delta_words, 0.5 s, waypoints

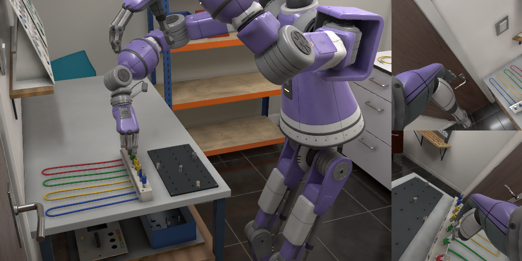R -198 692 1248, 0 100 0, 28 0 -96, 5, tips 14 33 123, 16 63 125, 6 43 69, -10 40 63. L -113 277 967, 0 100 0, 94 0 35, 96, tips 15 12 123, 21 -106 124, 4 -106 125, -13 -107 122. Base. Camera 773, 0 45 89, 100 1 0

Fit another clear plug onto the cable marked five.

R up 22 away 2 tipnear 3 cw 12 open 9t502493501i500503500m500500504r500500503 L right 0 tipaway 0 B500500500
